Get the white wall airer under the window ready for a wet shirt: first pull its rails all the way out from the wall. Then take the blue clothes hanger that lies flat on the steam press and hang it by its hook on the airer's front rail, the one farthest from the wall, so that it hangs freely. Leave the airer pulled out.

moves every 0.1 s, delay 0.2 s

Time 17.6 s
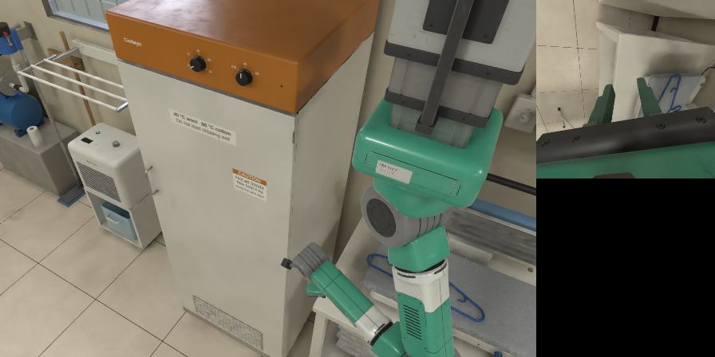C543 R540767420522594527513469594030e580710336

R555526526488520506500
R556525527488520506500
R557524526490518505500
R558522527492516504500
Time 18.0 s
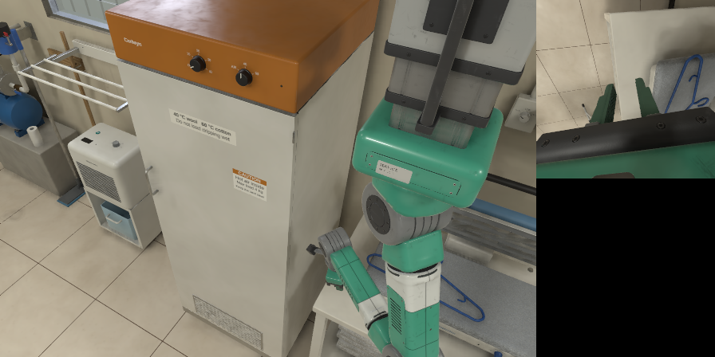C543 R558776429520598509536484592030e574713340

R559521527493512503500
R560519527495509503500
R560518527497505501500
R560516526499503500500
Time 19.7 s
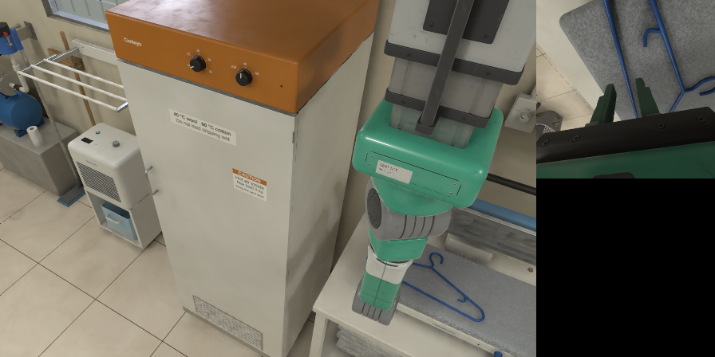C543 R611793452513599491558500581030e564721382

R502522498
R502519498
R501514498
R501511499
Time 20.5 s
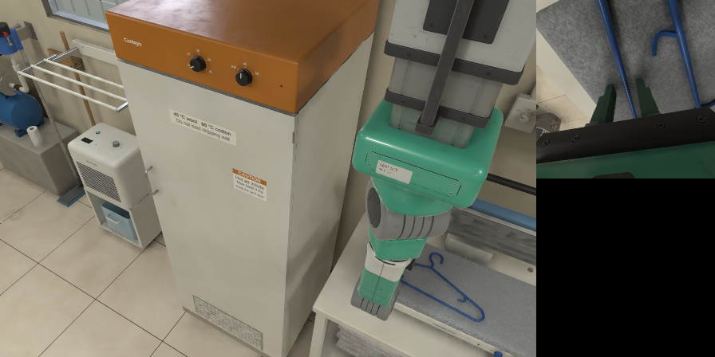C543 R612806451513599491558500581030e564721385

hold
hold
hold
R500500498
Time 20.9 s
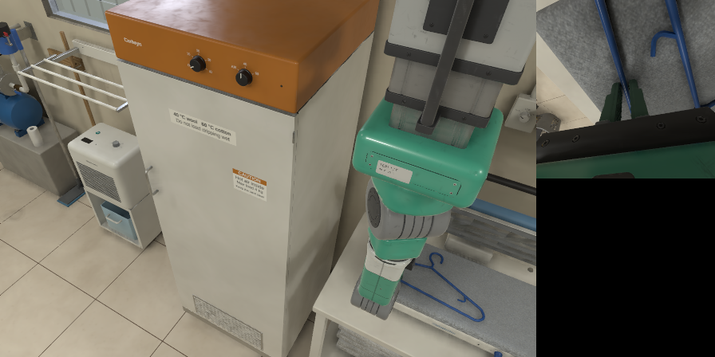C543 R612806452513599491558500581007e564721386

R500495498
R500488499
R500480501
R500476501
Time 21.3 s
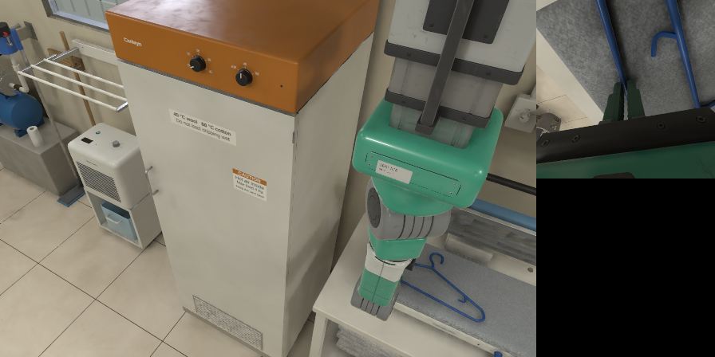C543 R612806451513599491558500581007e564721385

R500482500
R500491500
R500498500
hold
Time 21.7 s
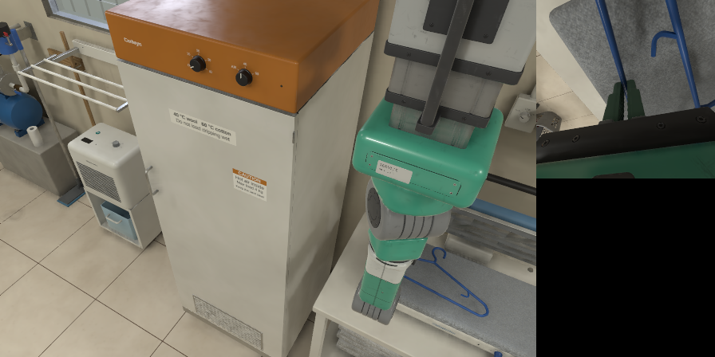C543 R612798451513599491558500581007e564721382

hold
R490498497504500496500
R477495493509500493500
R460491485515499489500
R449488482520499486500e514490418
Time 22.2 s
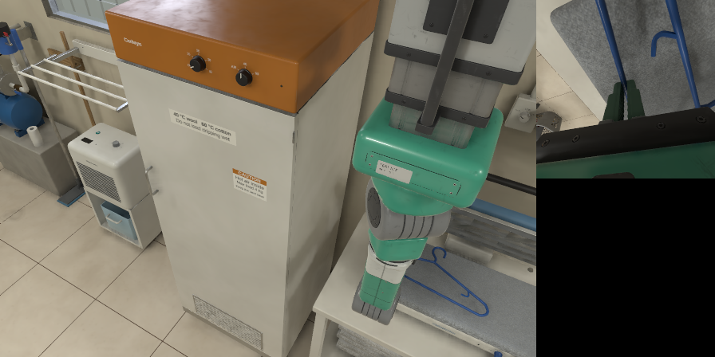C543 R611798451514599492559498581007e564721381

R440487479522499485500
R438486479523499485500
R439485478523499486500
R441485475523499486500
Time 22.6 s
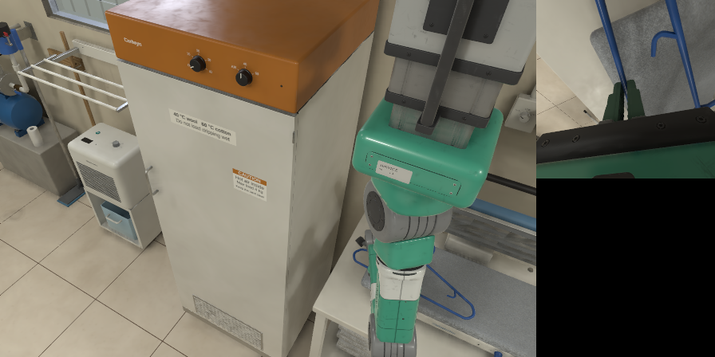C543 R594793445531594514555470578007e568718353

R442485471523499485500
R445485467522499485500
R446484463521499485500e499489480
R450485460521499485500e499493488
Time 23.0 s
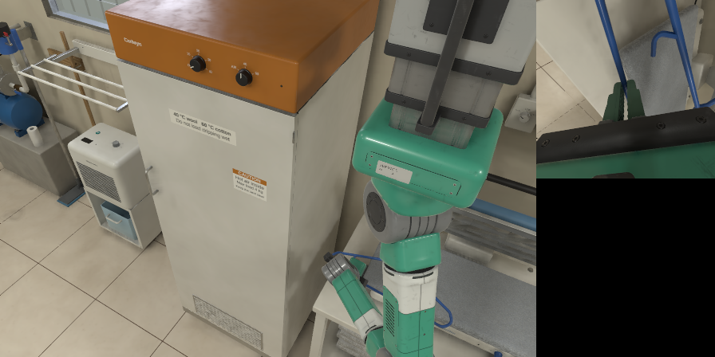C543 R572788436548579539546440565007e569712335

R455486462519499486500e497498496
R460487465517499488500
R467489472514499490500
R474491478511500492500
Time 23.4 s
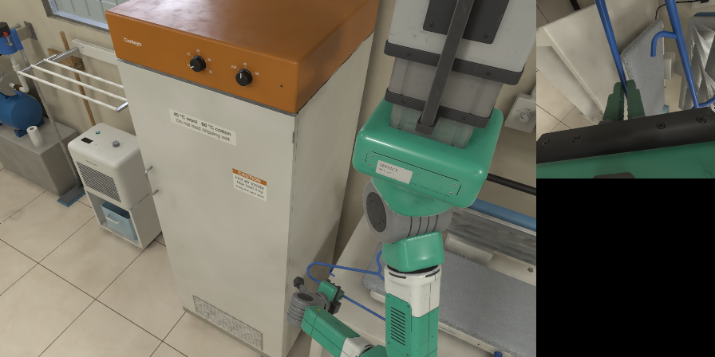C543 R553782421560556558532417546007e568708329

R485495487507500495500
hold
hold
hold
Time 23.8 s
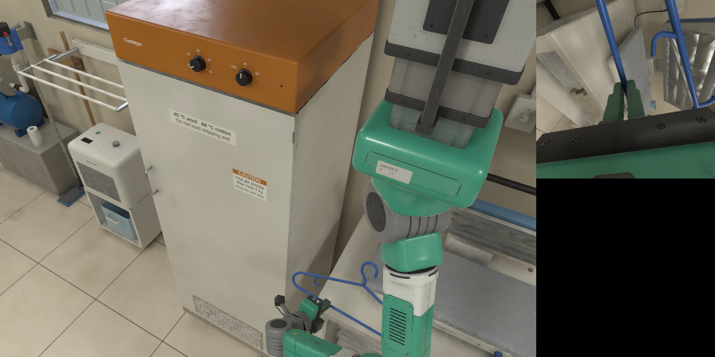C543 R542779412564540566523409533007e565710331

hold
hold
B500503501
B500507502
B500512503
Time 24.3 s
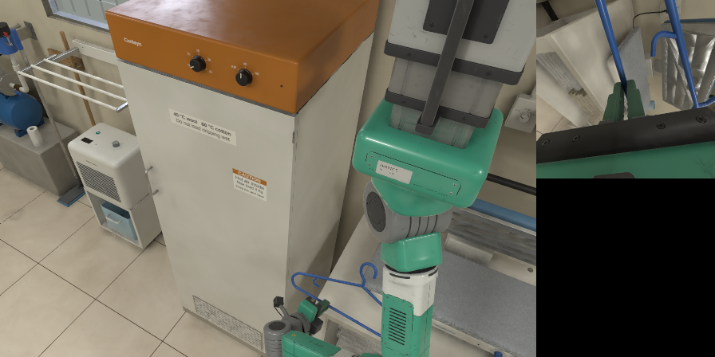C543 R542779412564539566523408533007e565710331

B500516504
B500519506
B500523507
B500527508
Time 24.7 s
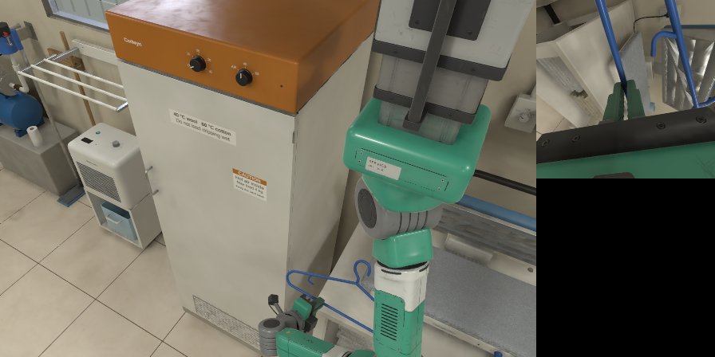C543 R537779414563539567522408533007e562710333

B500530508
B500534510
B501538511
B501542512
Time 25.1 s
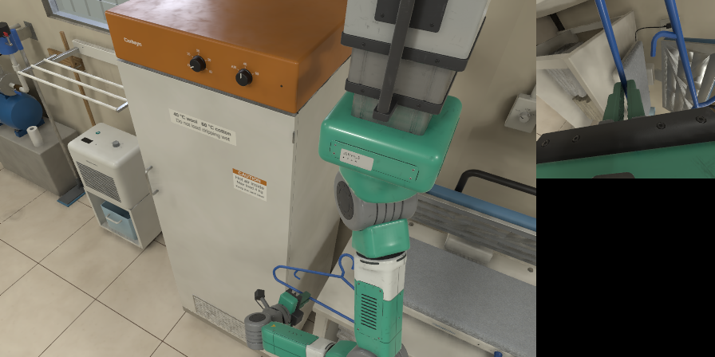C543 R527779419562539568522408533007e554710339

B502545512
B502548514
B502551515
B503554516
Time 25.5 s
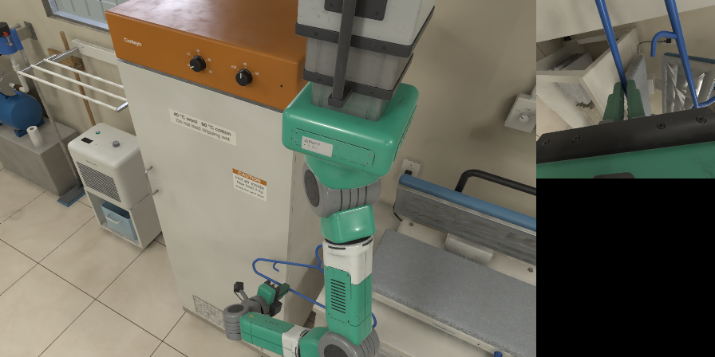C543 R510779427560539570520408534007e540710347

B505557516
B505561517
B506563517
B507565518
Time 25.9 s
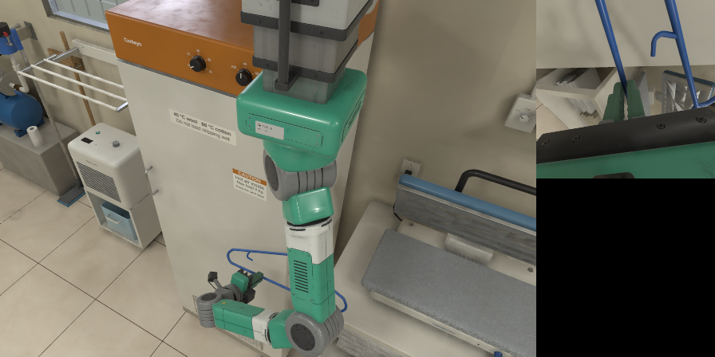C543 R489779438556539573519408535007e523710359

B508568519
B509570520
B511571520
B512573521
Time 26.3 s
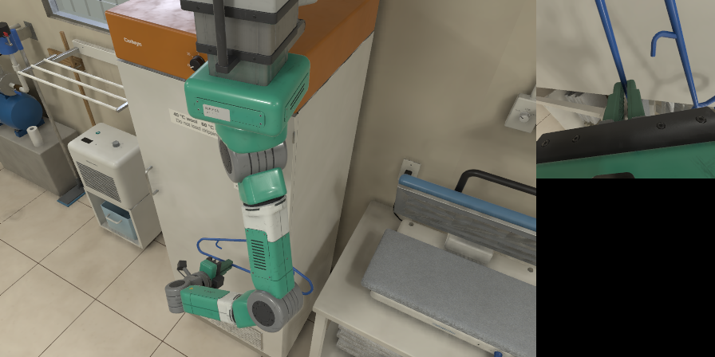C543 R463779450552539576517408536007e502710372

B513575521
B515575521
B516576521
B517577522
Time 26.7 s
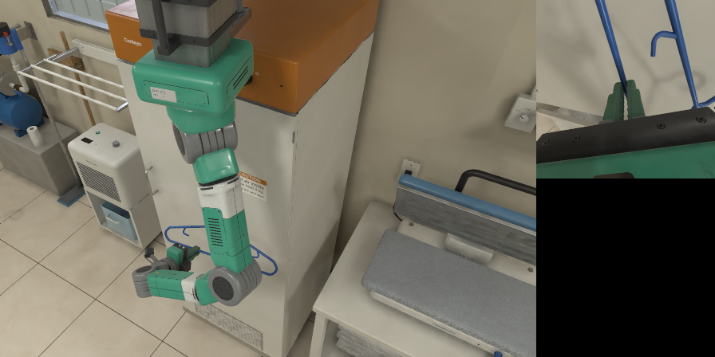C543 R435779464548539579515408537007e478710388

B519578522
B521578522
B521577522
B522576522
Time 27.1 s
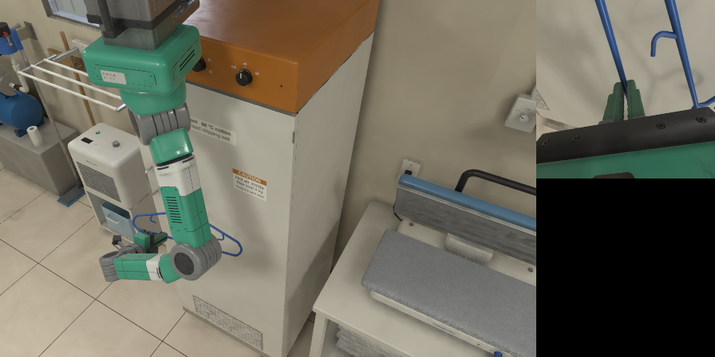C543 R405779479543539581512408538007e453710406

B524577523
B525577523
B526575522
B527573521
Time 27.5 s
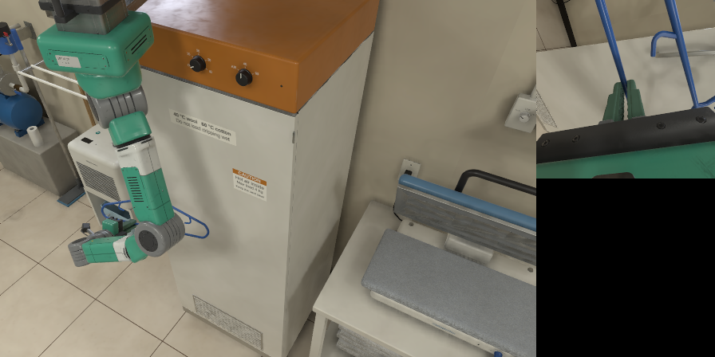C543 R374779494537539584510408538007e427710423

B528572521
B528571521
B528568521
B529567521
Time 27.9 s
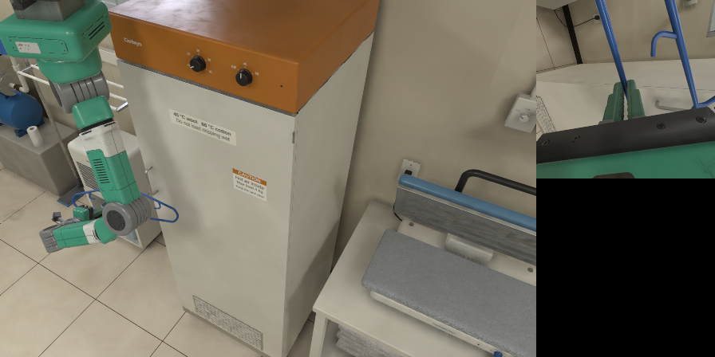C543 R344779508532539586508408539007e401710441

B529564520
B530563519
B530560518
B529557518
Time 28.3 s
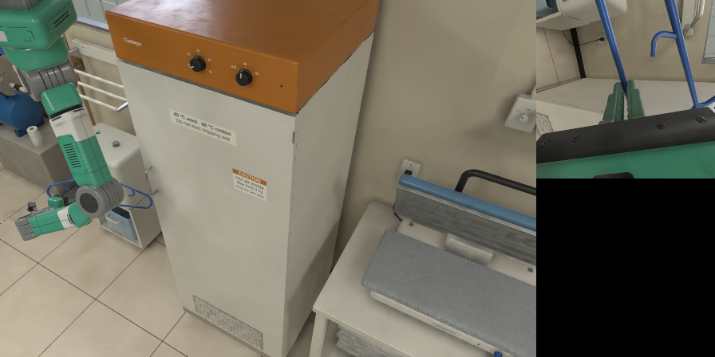C543 R317779521527539588505408539007e377710457

B528554518
B527551517
B527549516
B527546515
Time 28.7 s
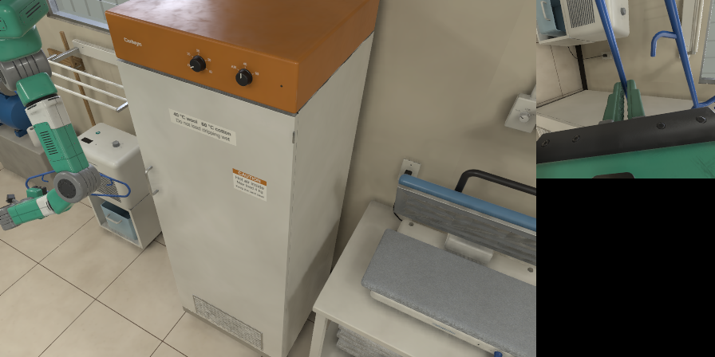C543 R293779532523539589503408540007e356710472

B525542514
B524540513
B522536512
B521533511
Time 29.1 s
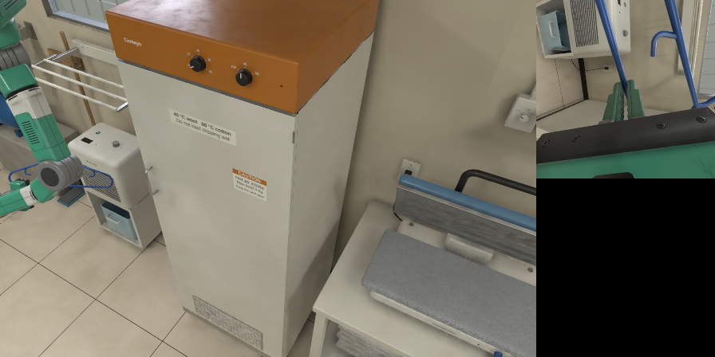C543 R273779541519539590502408540007e338710484

B519530510
B518528510
B516524509
B514520507
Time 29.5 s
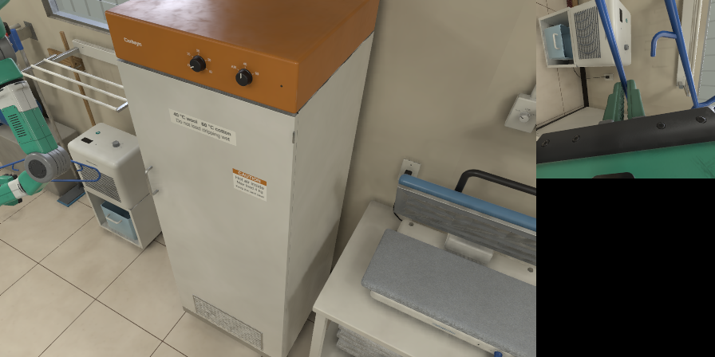C543 R259779548516539591500408540007e325710493

B511517506
B509514505
B508511504
B506507502
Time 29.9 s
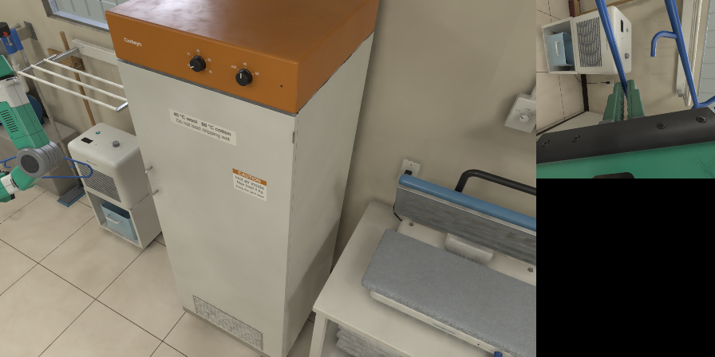C543 R250779552514539591500408540007e316710499

B503504501
hold
hold
hold
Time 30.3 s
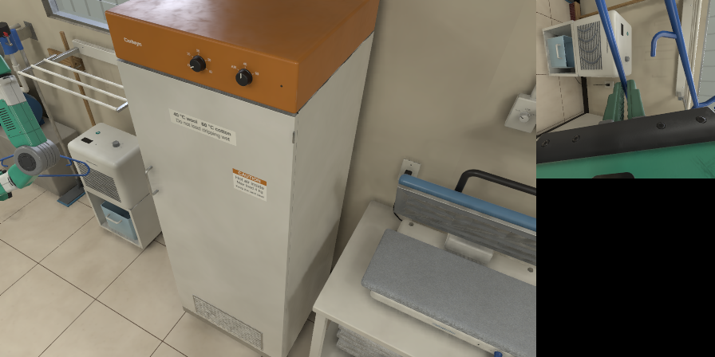C543 R247779554513539591499408540007e313710502

R502500512502495501500
R504501526504489502500
R508502544507482504500
R509502554510477505500
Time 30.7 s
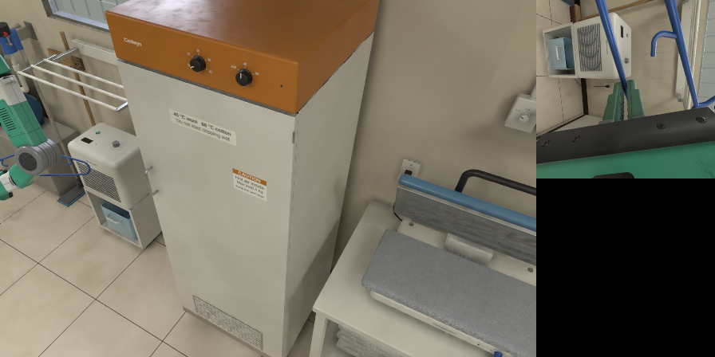C543 R248779556510538592499408539007e314710502

R511502561511473506500
R510501562511472506500
R509500562511472506500
R508499561511472505500
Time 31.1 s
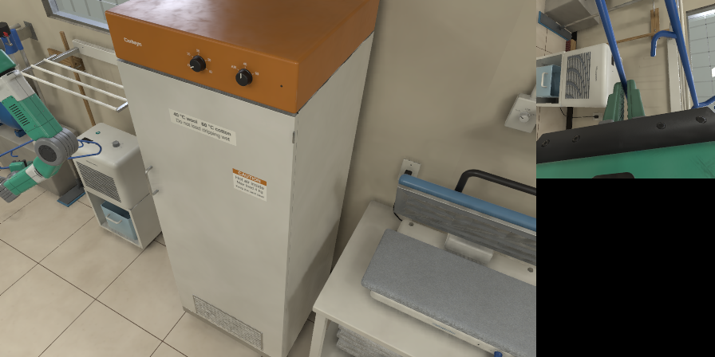C543 R251780576480526594495404526007e326707512

R506498562511472505500
R504497562510473505500
R505496562509476505500
R508495560508480505500
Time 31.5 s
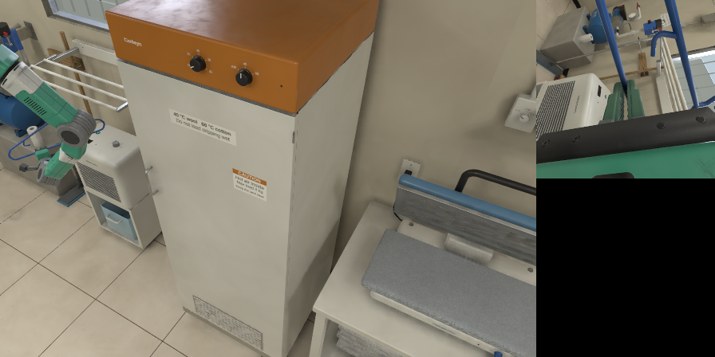C543 R254779600446511583496401510007e335704533

R513496554506486503500
R514497545504492502500
R515499533
R514499524500499500500
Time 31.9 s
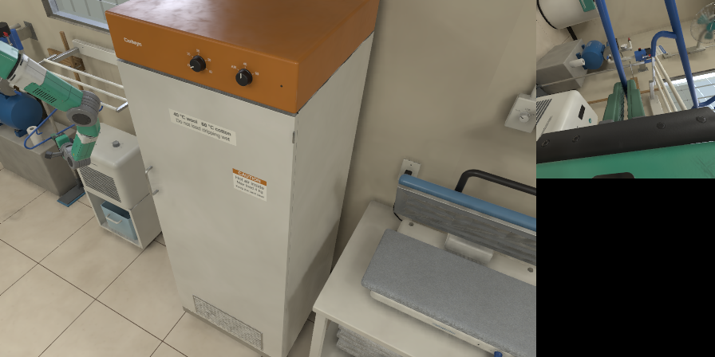C543 R257778621427500568500400500007e334701558

R509500513
R504500506500500500500
hold
hold
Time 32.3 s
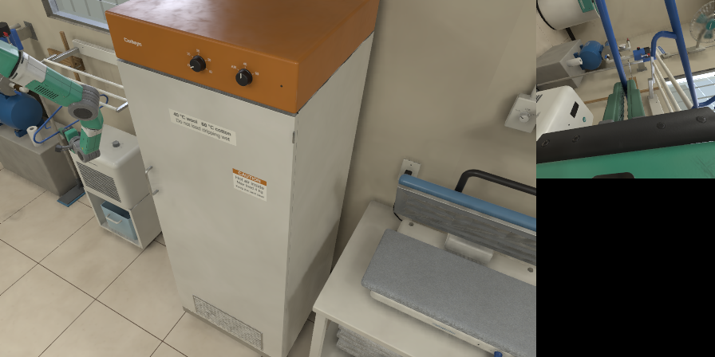C543 R261777630425499566501400500007e332700565

hold
R505500506
R509501512
R512504517
R510508517
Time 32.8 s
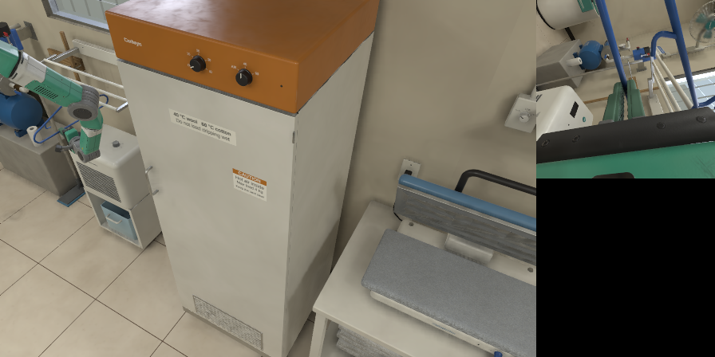C543 R261777630425499567501400499007e332700565

R509511515
R508513513
R507516511
R505518509
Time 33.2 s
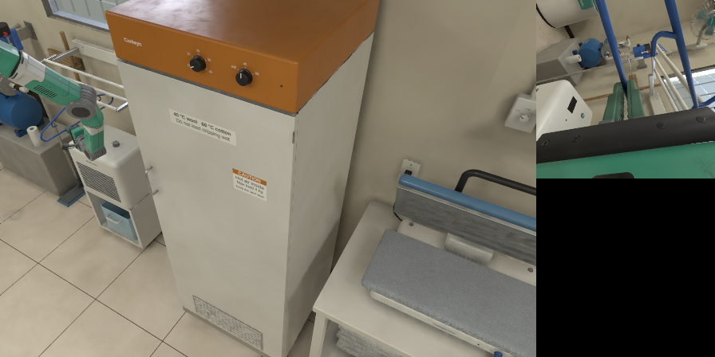C543 R266780637425499566501400499007e328701569

R502518505
R501516502500501499500
R501512500
R501507500
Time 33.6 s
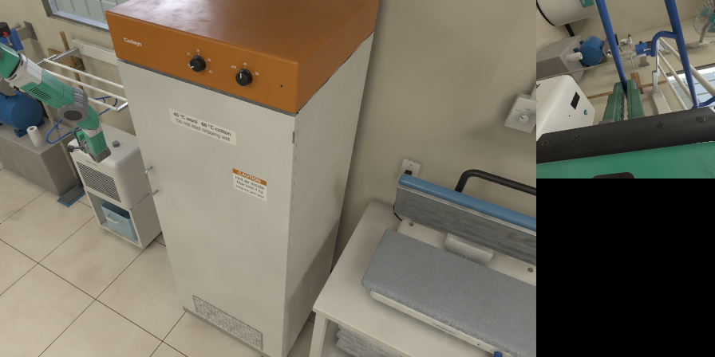C543 R268786640425499566501400499007e318706570

R500504500
hold
hold
R500500500
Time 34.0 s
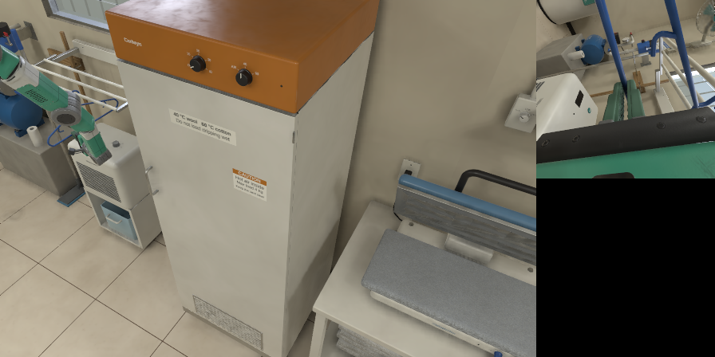C543 R268789640426499567500400499007e311709570

hold
R500500500499500500523
hold
hold
hold
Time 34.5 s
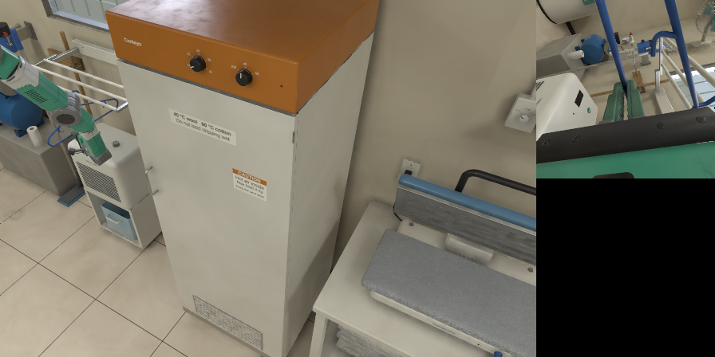C543 R268789640426499567500400499007e311709570

R503500498
R507500494
R513501488
R519501481
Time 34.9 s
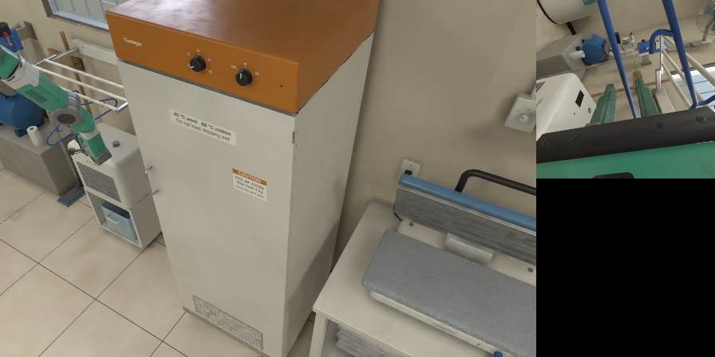C543 R268789640426500567500400500030e312709570

R523500471
R523500461
R517500454
R510500452e524496473
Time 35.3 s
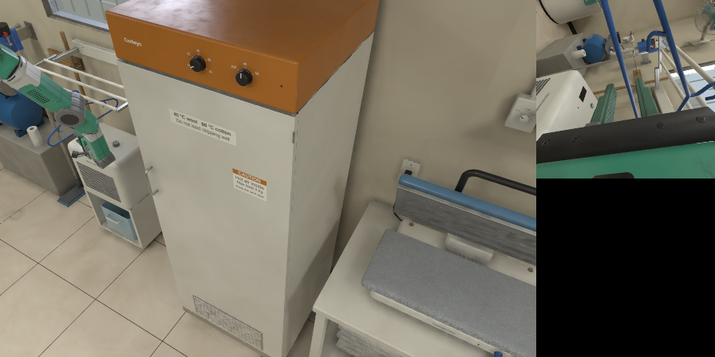C543 R275790633426500567500400500030e318708566

R504500457e518498475
R500500465e512499481
R498500478e507499490
R498499489e503500496
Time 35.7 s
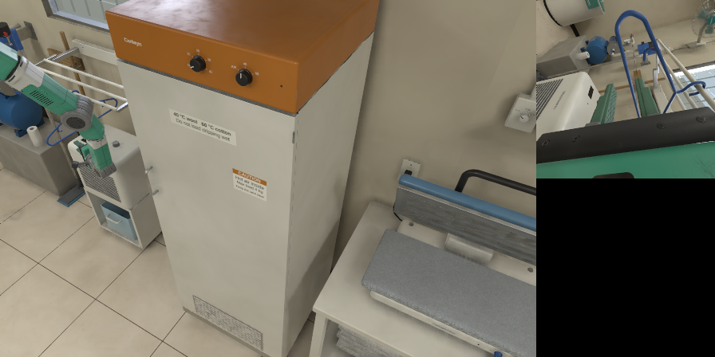C543 R280790616426500567500400500030e328706557

Re501501499
hold
hold
hold
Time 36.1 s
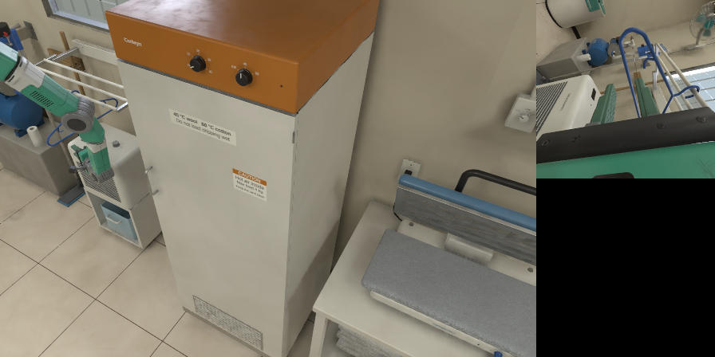C543 R279790610426500567500400500030e330705554

hold
hold
hold
hold
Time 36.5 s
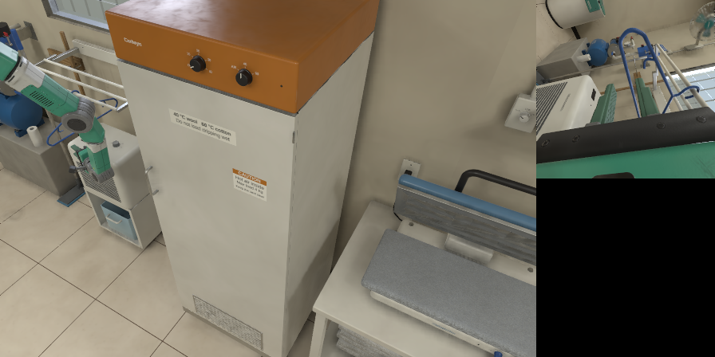C543 R279790610426500567500400500030e330705554

hold
hold
hold
hold
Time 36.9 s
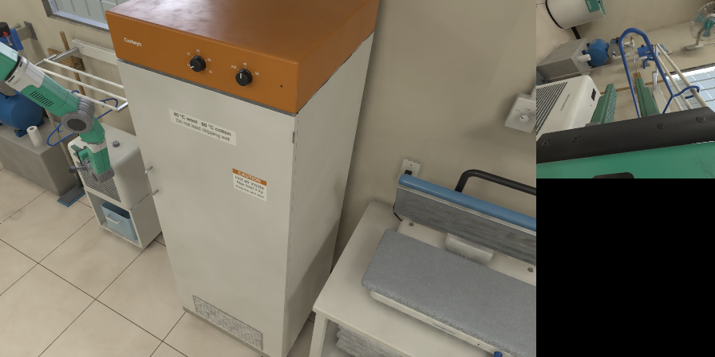C543 R279790610426499567500400500030e330705554

done
